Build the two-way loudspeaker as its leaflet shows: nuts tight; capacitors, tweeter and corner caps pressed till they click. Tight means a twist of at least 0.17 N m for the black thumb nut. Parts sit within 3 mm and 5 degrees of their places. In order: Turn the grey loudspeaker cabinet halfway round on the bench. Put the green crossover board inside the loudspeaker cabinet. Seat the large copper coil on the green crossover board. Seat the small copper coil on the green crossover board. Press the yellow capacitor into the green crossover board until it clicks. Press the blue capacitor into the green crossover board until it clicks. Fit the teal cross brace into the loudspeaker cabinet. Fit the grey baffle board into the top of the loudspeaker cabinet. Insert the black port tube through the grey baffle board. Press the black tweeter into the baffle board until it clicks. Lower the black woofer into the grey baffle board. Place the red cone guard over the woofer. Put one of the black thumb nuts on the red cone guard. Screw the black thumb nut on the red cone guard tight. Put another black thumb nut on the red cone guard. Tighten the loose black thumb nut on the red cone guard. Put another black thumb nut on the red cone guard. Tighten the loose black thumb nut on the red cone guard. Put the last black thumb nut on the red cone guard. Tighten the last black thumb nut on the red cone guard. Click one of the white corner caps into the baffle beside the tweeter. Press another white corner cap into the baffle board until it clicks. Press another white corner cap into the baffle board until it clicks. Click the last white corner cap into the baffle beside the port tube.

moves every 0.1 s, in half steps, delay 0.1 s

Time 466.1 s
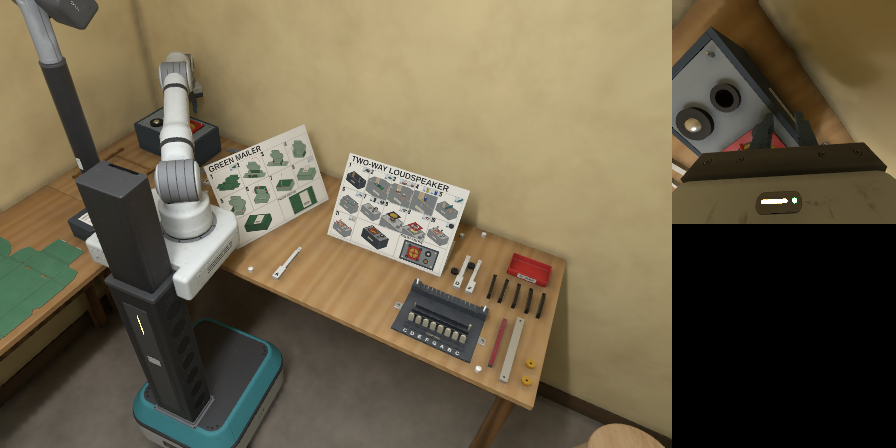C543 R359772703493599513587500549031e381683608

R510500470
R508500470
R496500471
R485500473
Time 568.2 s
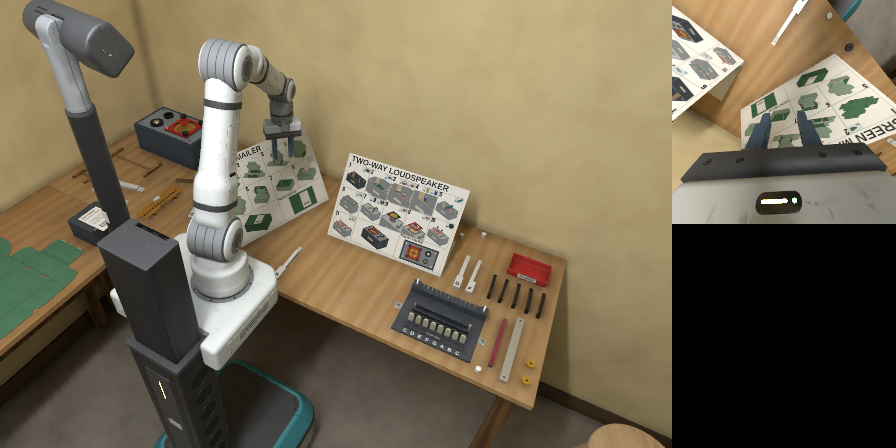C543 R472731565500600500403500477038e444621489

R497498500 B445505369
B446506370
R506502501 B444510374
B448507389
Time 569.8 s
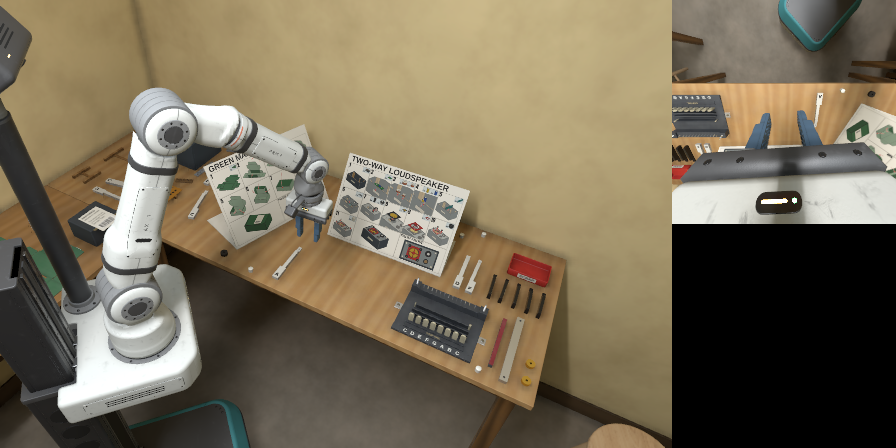C543 R490731483500600500407500538038e426621439

R502500499 B501503528
R498500504 B501503541
B500503552
B500504559
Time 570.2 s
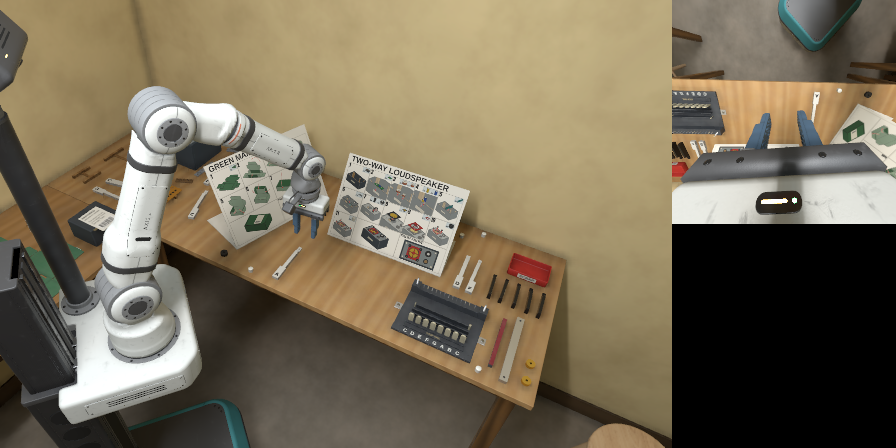C543 R487731488500600500406500533038e425620442

R500500500 B501505567
R500502503 B501505574
B501506581
B501507586
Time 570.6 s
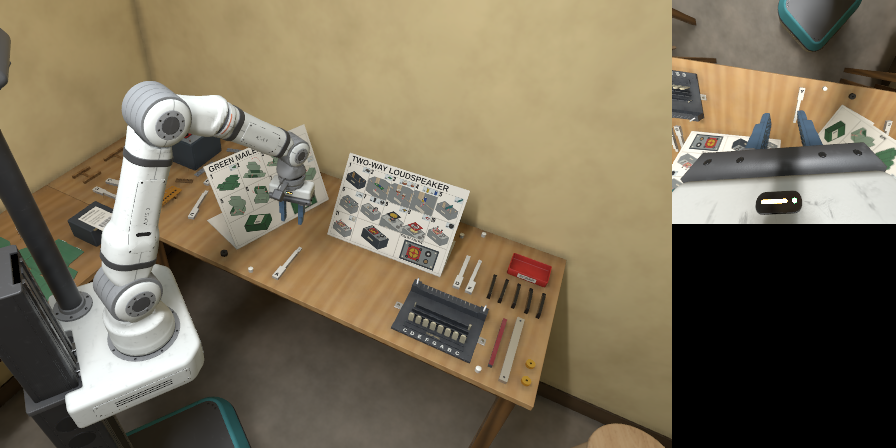C543 R475731502500600500402500519038e420621447

R498500501500498500500 B501509590
B501509595
B501511602
R499498498 B502513603
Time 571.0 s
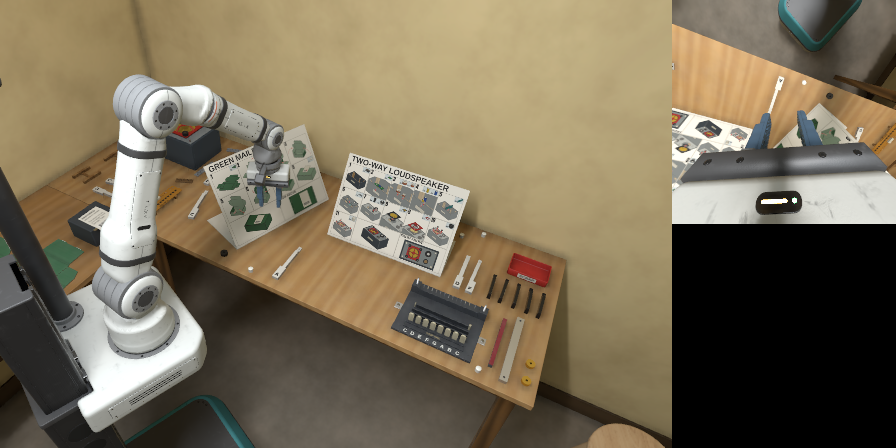C543 R456731518500600500400500498038e413621454

B501514604
B499513609
B500517609
B502522602
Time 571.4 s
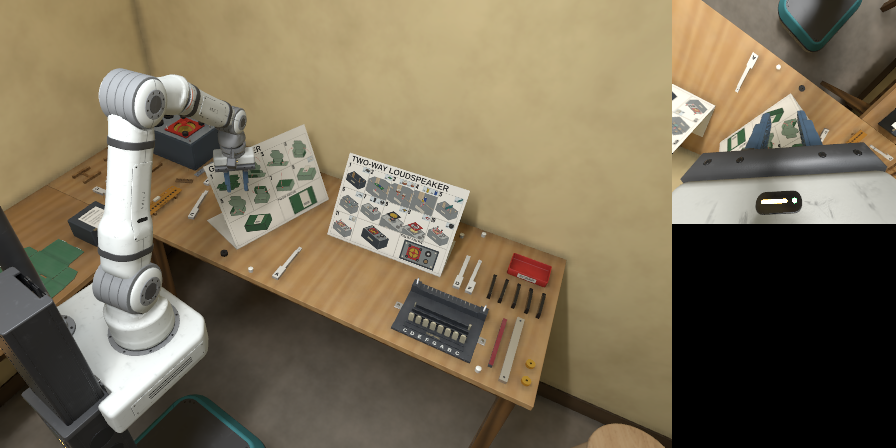C543 R429730532500600500404500472038e403620461

B499518600
B497519603
B500525596
B499527591
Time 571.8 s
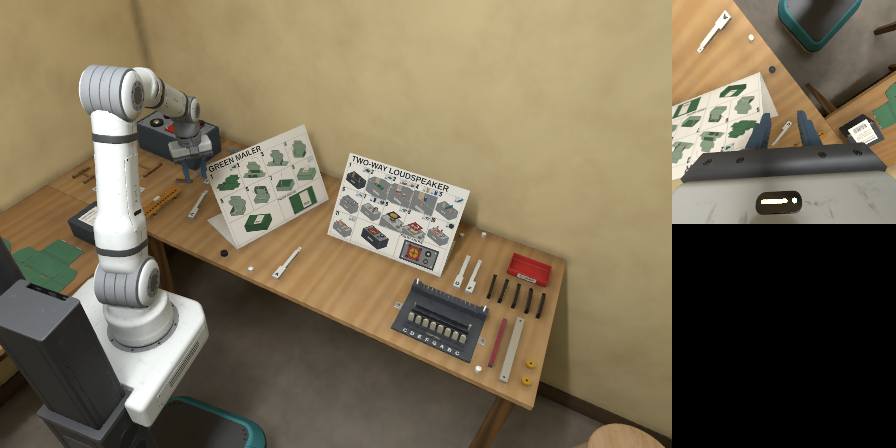C543 R397730540500600501415500448038e392620465

B497523596
B500527602
R497498500 B503532595
B502529592
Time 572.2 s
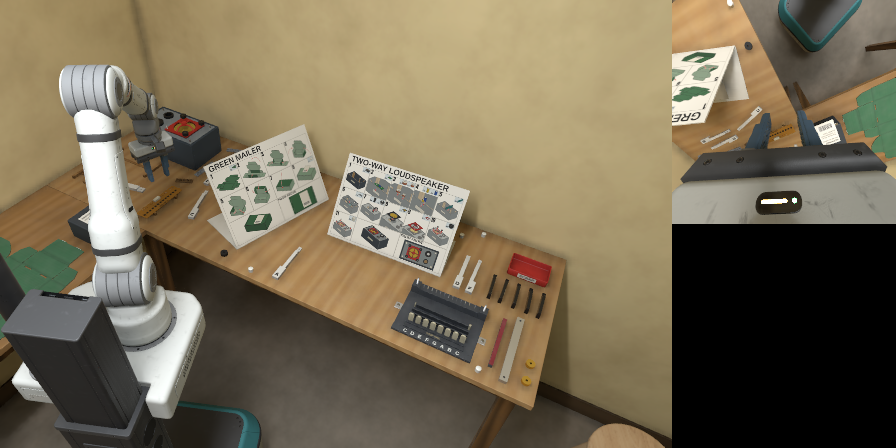C543 R368730540500600501429500430038e381620464

B503528596
B509534582
R487508512 B510534563
R493508508 B506527546
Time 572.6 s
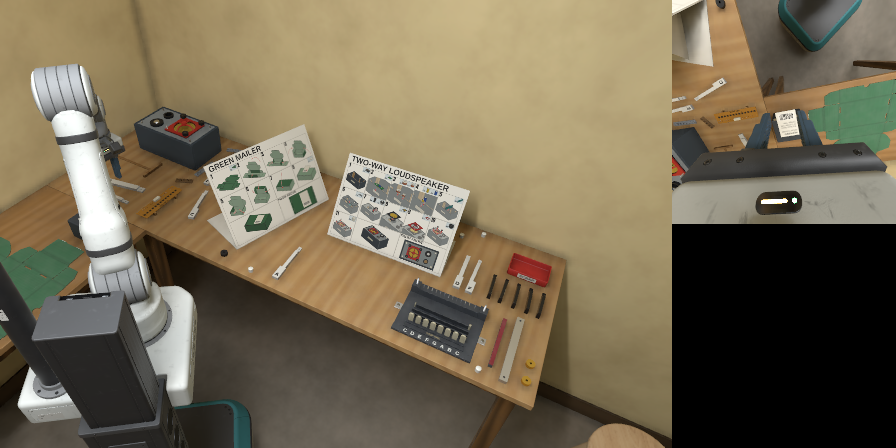C543 R334731532501600500449501414038e368621462

R522490493 B506529547
B504532541
B502531543
B500531547
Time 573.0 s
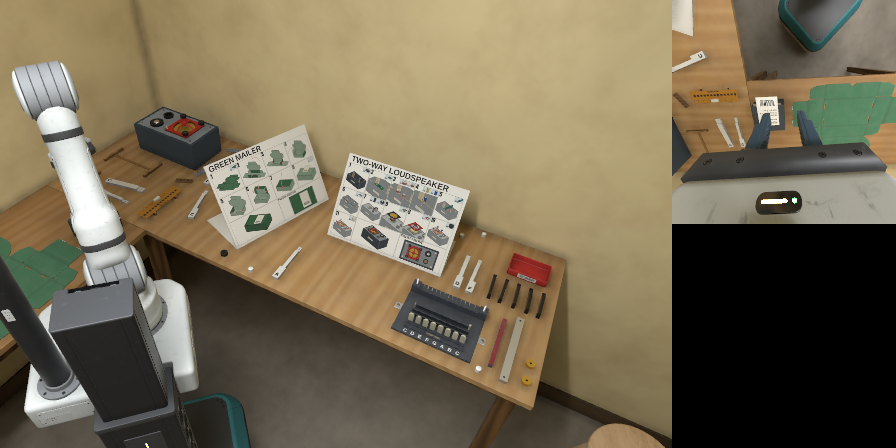C543 R322731528501600500459500409038e364621462

B501533543
R494502502500502500500 B502535531
R495504504 B501534524
B501534513
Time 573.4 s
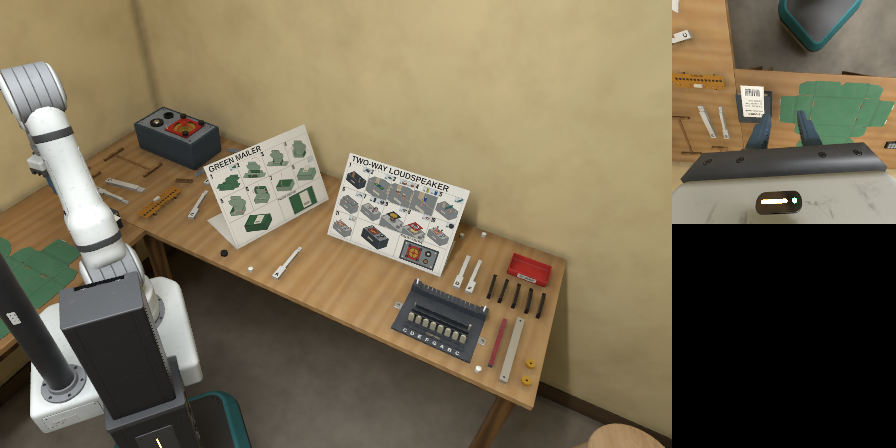C543 R311731521500600500469500405038e360621460

hold
hold
hold
R504498499
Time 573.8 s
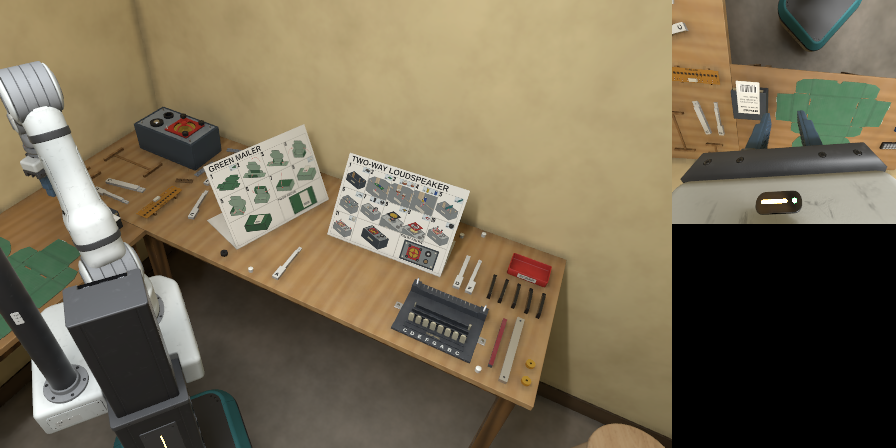C543 R310731520500600500470500405038e359621460

hold
hold
hold
hold
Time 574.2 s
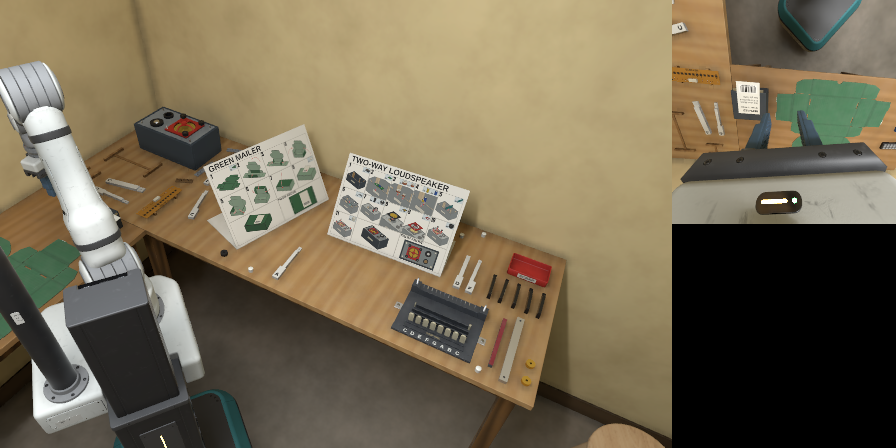C543 R311731520500600500470500405038e360620460

R500500500
hold
B500500500
B502500500
B507500500
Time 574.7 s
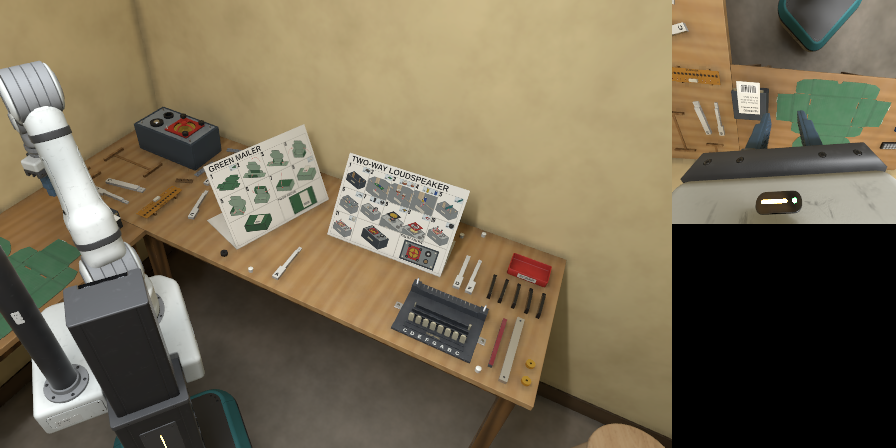C543 R311731521500600500470500405038e359620461

B513500501
B521500500
B528500499
B535499497
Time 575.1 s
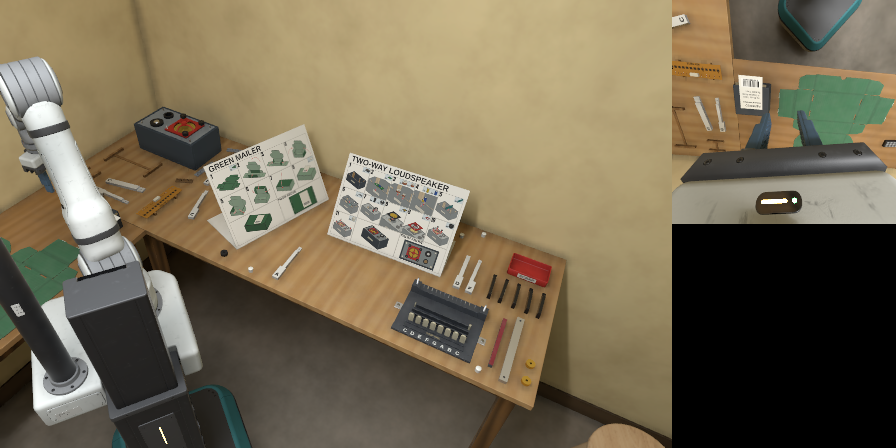C543 R306730527500600500471500404038e355620468

B541499496
B545499496
B548498496
B550498497
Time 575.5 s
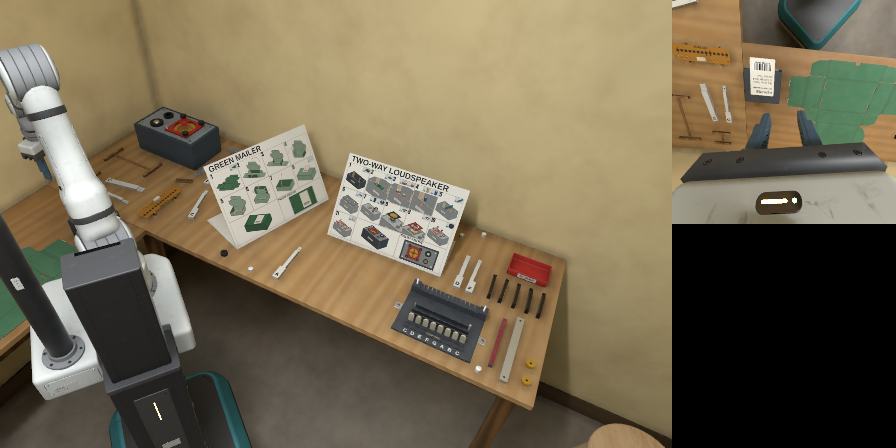C543 R298731544500600500471500404038e347620484

B551498497
B550498498
B548498498
B545498498
